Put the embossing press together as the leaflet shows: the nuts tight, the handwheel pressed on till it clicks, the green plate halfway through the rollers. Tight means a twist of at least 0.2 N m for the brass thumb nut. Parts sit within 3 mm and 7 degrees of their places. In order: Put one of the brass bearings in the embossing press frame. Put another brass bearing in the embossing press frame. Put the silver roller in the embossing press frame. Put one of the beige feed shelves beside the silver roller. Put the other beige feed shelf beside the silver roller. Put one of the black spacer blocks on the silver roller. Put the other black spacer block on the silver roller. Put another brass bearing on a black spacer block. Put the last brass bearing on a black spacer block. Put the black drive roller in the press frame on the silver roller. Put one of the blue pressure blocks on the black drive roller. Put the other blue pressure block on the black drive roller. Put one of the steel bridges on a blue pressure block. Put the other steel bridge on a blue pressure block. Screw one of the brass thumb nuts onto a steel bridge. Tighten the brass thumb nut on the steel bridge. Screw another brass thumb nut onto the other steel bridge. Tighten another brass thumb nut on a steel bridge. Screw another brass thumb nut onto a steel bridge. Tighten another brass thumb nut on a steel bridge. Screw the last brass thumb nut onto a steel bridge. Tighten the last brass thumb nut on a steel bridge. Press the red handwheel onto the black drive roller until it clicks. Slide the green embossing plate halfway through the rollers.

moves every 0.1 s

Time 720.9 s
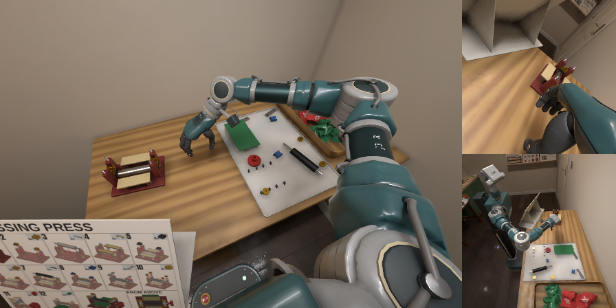C553 R477616339501600500407501462057t515511625i521583625m504583625r487584622l473583611e572557319 E477552

R565504504500495500500l499503499e544504475
R564504504500494499500e540502474
R564505504500494499500e534500475
R564505504499495499500
R565505505499495499500
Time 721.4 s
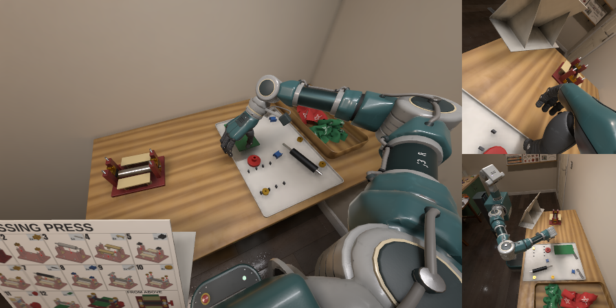C553 R511619341501600500411500454057t515511625i521583625m504583625r487583622l473582611e592559306 E477552

R565505505500495500500
R564504504500495500500
R564504504500495499500
R564504504500495499500
R564504504500496499500
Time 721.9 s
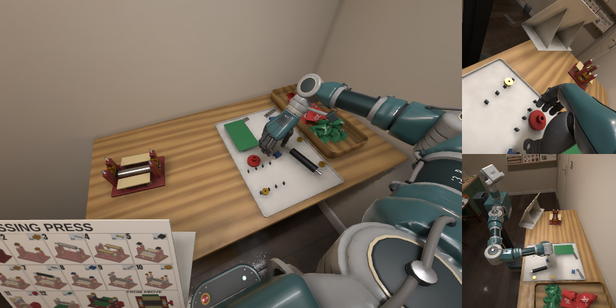C553 R545622344500600499416500446057t515511625i521583625m504583625r487583622l473582611e604558293 E477552

R563506504500496499500
R561510504500496500500
R553516504500497500500
R536523502500498499500
R519524501
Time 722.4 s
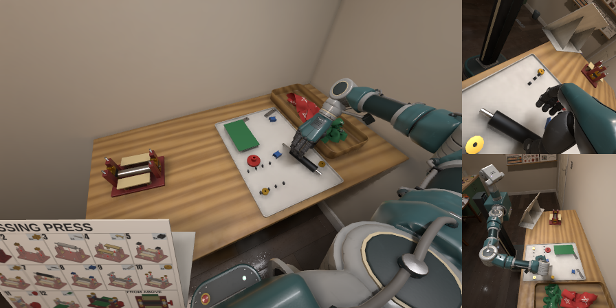C553 R573629346500600499419499441057t515511625i521583625m504583625r487583622l473582611e607559288 E477552

R506515500
hold
hold
hold
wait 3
R499498499
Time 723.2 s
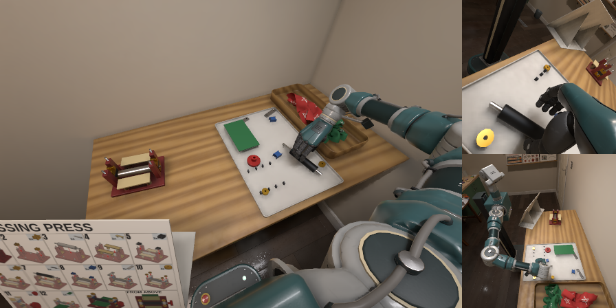C553 R575633346501600499419500441057t515511625i521583625m504583625r487583622l473582611e606559289 E477552

hold
hold
hold
R500509498t500504500i500495501m500495500r500496500l499504498
R499519497t500510500i500489501m500490500r500490500l499499498
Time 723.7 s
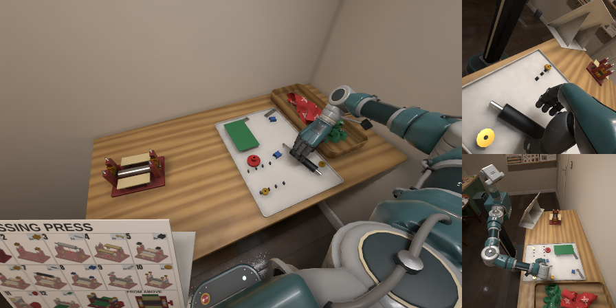C553 R575635346501600499419500441053t515513625i521581626m504580625r487581622l473582611e606560289 E477552

R499523498t500511500i500488500m500488500r500488500l499497498e496503506
R499520499t500511500i500488500m500488500r500488500l500496498e495502506
R500514499t500511500i500488500m500488500r500488500l500493499
R500510498t500510500i500494500m500495500r500494500l500489500
Rt500500499i500498499m500499499r500494500l500487500
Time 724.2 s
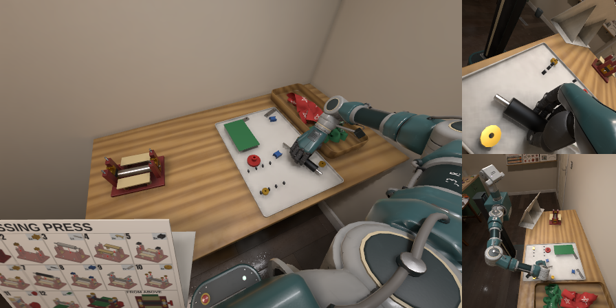C553 R575643346501600499419500441026t515525625i521565626m504566626r487566622l472571609e605561291 E477552

R499501499t501511497i499495498m500498499r500498499l500489500
R499500499t502522493i499489497m500495498r501496499
Rt503529490i499486496m500493498r501495498
Ri500486495m500493497r501496499
Rt502528490i500484495m500491497l500498500
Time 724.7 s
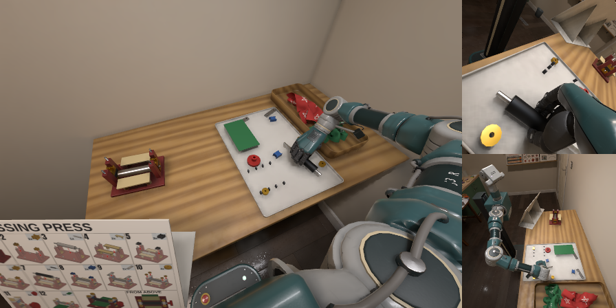C553 R575643346501600499420500441023t516527624i521565625m504565625r488565622l472562609e604561291 E477552

hold
Rr500495498
Rl501498500
hold
R498497498
R489487497500503500500
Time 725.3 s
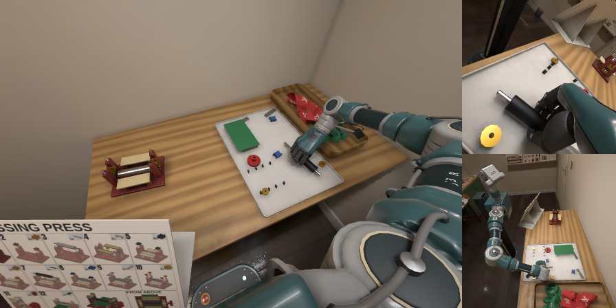C553 R574643345501600499419500441023t517527624i521565626m504564625r487564621l473560609e604561291 E477552

R477477497501506500500t500528490r500497499l500500499
R459475495501510500500
R444479493500513500500
R436483493500517500500
R435484493500519500500
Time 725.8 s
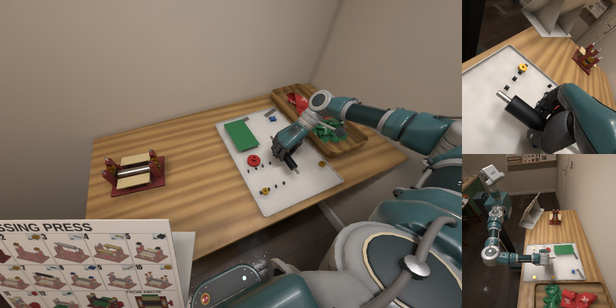C553 R550633343502600500408501461023t516527624i521565626m504564625r487564621l473561609e606559289 E477552

R435485492500520501500
R434485492500521501500
R434485493500522501500e491497514
R434484493500523501500
R435484493500524500500
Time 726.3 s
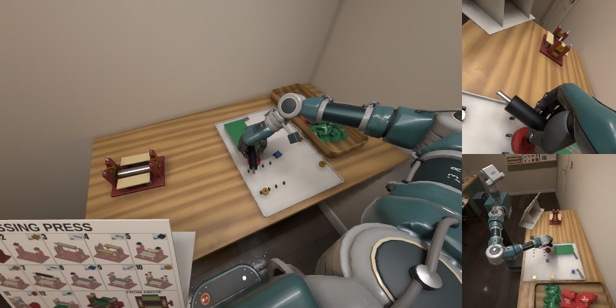C553 R516626341501600499400501498023t516527624i521565626m504564625r487564621l473561609e602558295 E477552

R435485492500525500500
R434485492501525501500t499527490
R434485492501525501500
R434485493501525501500
R434485493501525501500e451497536
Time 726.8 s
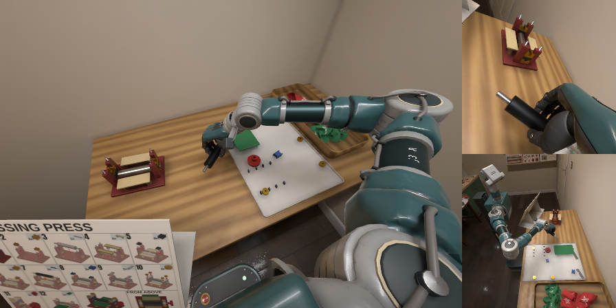C553 R483619338501600499409501541023t516527624i521565626m504564625r487564621l473561609e587558310 E477552

R434484493500525501500e443497535
R434484493500525500500e434500533
R434485493501524500500e428501528
R435486493501523500500e425497522
R435484493501523500500
